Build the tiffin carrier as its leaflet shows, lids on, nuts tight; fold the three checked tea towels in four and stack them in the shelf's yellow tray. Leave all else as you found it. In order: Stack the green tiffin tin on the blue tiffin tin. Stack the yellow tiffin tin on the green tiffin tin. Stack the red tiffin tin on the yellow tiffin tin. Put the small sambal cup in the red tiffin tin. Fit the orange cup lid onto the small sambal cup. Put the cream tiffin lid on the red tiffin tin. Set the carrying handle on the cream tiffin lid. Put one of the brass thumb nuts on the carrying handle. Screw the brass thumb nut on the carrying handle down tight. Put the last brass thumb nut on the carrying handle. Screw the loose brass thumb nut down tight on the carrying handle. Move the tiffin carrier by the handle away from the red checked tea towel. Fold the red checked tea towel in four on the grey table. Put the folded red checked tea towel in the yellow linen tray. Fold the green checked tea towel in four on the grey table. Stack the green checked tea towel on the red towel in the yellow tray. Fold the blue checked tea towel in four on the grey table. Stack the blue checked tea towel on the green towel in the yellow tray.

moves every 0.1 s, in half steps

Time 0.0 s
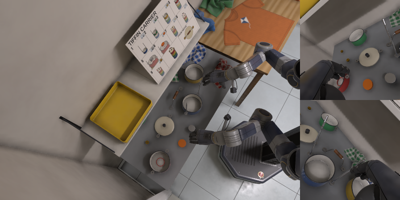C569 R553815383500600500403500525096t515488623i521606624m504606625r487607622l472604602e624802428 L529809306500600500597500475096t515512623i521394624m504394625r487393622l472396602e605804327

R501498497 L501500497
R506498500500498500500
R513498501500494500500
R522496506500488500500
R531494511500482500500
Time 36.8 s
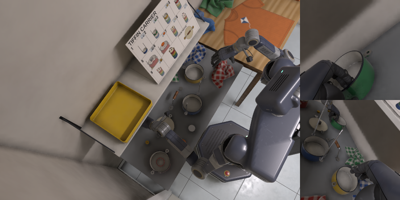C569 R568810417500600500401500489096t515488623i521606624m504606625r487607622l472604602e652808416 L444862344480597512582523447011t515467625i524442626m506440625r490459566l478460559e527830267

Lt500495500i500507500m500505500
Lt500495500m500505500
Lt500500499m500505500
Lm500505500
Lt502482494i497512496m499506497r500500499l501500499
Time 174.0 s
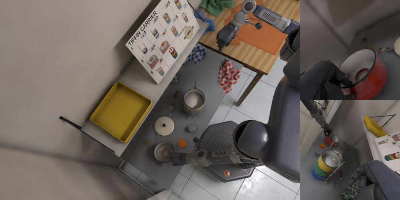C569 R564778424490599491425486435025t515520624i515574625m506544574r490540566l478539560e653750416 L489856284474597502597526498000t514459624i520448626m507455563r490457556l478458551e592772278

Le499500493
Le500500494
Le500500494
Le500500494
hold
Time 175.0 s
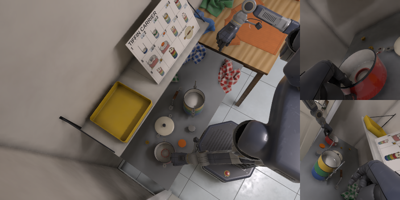C569 R564778424490599491425486435025t515520624i515574625m506544574r490540566l478539560e653750416 L488855285474597502597526498000t514459624i520448626m507455563r490457556l478458551e592772276

L500476506501504504500e511494488
L501468507503504506500e514490485
L501460510501504507500e516488485
L501454513501506507500
L502446517501506507500
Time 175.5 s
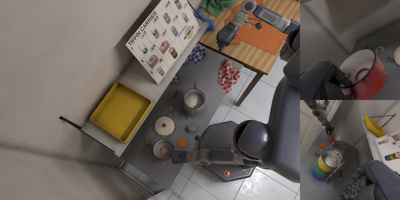C569 R564778424490599491425486435025t515520624i515574625m506544574r490540566l478539560e653750416 L488846288470595504595530493000t514459624i520448626m507455563r490457556l478458551e596769272

L503442519501506507500
L507440523503506506500
L510438526
L511440528
L513440529
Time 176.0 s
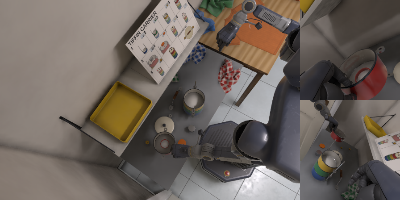C569 R564778424490599491425486435025t515520624i515574625m506544574r490540566l478539560e653750416 L490830295467594506594533490000t514459624i520448626m507455563r490457556l478458551e603765272

L513440529
L514440528501502501500e519484497
L514442528e515486484
L514440528e512486486
L514440528e510488493
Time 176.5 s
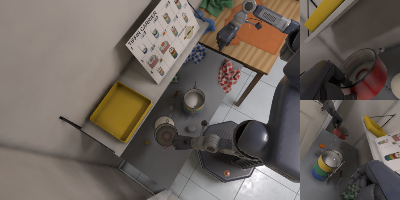C569 R564778425490599491425486435025t515520624i515574625m506544574r490540566l478539560e653750416 L494814303467594506594534490000t514459624i520448626m507455563r490457556l478458551e608760272

L514440528e507490493
L513442529
L515442532e504494496
L519446534500502500500e502496490
L522452537e502496493
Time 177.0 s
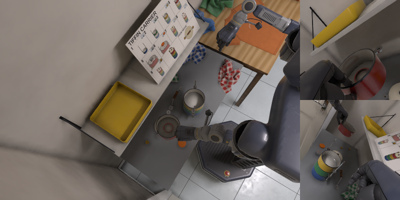C569 R564778425490599491425486435025t515520624i515574625m506544574r490540566l478539560e653750416 L498798312467594506594533489000t514459624i520448626m507455563r490457556l478458551e609758270

L528460540e502494496
L533468543501500501500e502496493
L536478546e503496497
L537486547e500498497
L539492546e493504490
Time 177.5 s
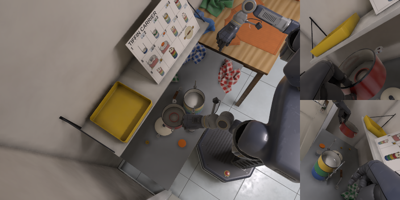C569 R564778425490599491425486435025t515520624i515574625m506544574r490540566l478539560e653750416 L507791325467594506594534489000t514459624i520448626m507455563r490457556l478458551e610758269

L540498545e492506491
L540500545e496504501
L540500545e494506505
L541498546e487512504
L541498546
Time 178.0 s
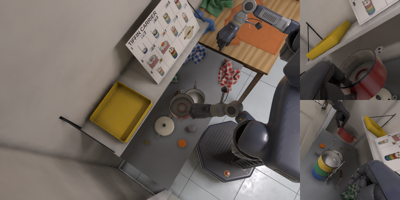C569 R564778425490599491425486435025t515520624i515574625m506544574r490540566l478539560e653750416 L518791338467594506593534489000t514459624i520448626m507455563r490457556l478458551e608760269

L539498546e484516512
L539500546e479520513
L540500545e476522516
L540498545e471526518
L537498542e465528521
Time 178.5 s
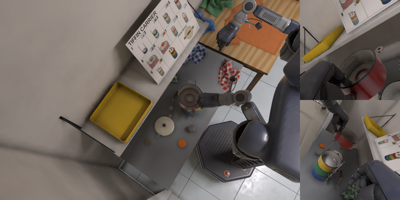C569 R564778425490599491425486435025t515520624i515574625m506544574r490540566l478539560e653750416 L529791352467594506593534489000t514459624i520448626m507455563r490457556l478458551e602765273

L535500539e468524521
L531500534e472518523
L525498528e476516521
L519504518e484512515
L511512506e490506504
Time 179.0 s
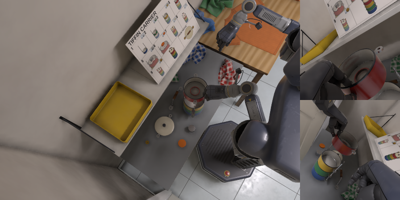C569 R564778425490599491425486435025t515520624i515574625m506544574r490540566l478539560e653750416 L537791361467594506593534489000t514459624i520448626m507455563r490457556l478458551e595770279

L504510499e494502500
L500504497
L500500497
hold
hold
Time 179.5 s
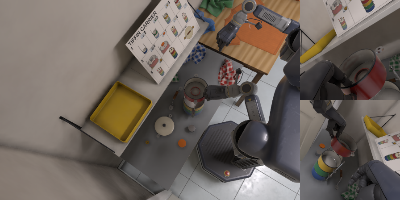C569 R564778424490599491425486435025t515520624i515574625m506544574r490540566l478539560e653750416 L537793361467594506594534489000t514459624i520448626m507455563r490457556l478458551e594771279

L500502494501502501500
L500506494501504501500
L499514493501506501500
L500522494501504501500
L500528497
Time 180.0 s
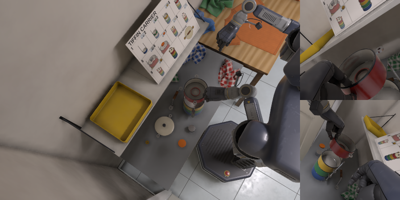C569 R564778424490599491425486435025t515520624i515574625m506544574r490540566l478539560e653750416 L537797361467594508593534486000t514459624i520448626m507455563r490457556l478458551e592772276

L500530497
L502532496
L502530496
L500524497
L500518497
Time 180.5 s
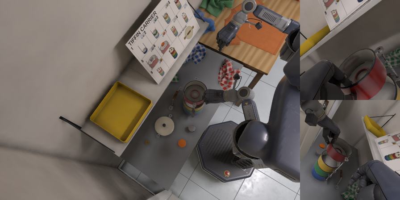C569 R564778425490599491425486435025t515520624i515574625m506544574r490540566l478539560e653750416 L537805361466594508593534486000t514459624i520448626m507455563r490457556l478458551e589773274

L500510497
hold
hold
hold
hold
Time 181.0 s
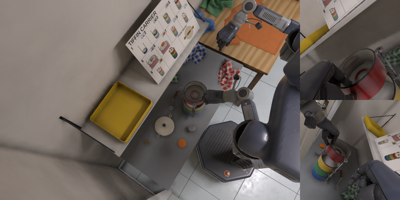C569 R564778425490599491425486435025t515520624i515574625m506544574r490540566l478539560e653750416 L537807361466594508593534486000t514459624i520448626m507455563r490457556l478458551e589773274

L502498496
hold
L502496496501500501500
hold
L502498496
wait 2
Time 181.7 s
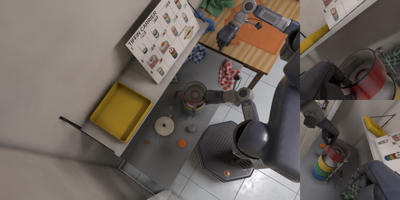C569 R564778425490599491425486435025t515520624i515574625m506544574r490540566l478539560e653750416 L537806361466594508593535486000t514459624i520448626m507455563r490457556l478458551e589773274

L500504497
L500510497
L500514497
L500514497
L502514496
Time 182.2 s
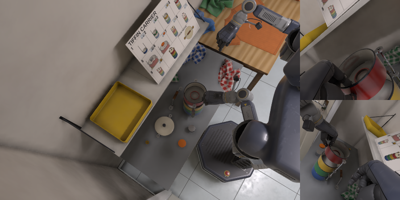C569 R564778425490599491425486435025t515520624i515574625m506544574r490540566l478539560e653750416 L537810361466594508593535486000t514459624i520448626m507455563r490457556l478458551e588774274

L502514496
L500516497
L500518497
L500518497
L500518497
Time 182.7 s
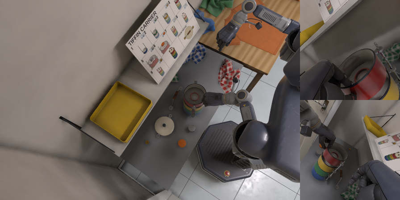C569 R564778425490599491425486435025t515520624i515574625m506544574r490540566l478539560e653750416 L537815361466594508593535486000t514459624i520448626m507455563r490457556l478458551e587774273

L500516497
L502516496
L502516496
L500514497
hold
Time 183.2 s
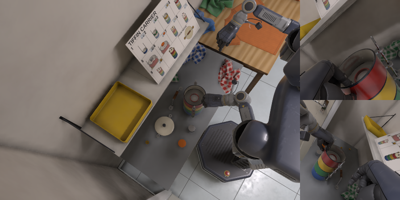C569 R564778425490599491425486435025t515520624i515574625m506544574r490540566l478539560e653750416 L537820361466594508593535486000t514459624i520448626m507455563r490457556l478458551e586775274

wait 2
L500502497500500500500t508488496i500515494
Lt503496499i500505498
Lt500501500i500499500
Lt500502500i499498500
Lt500504500i499497500
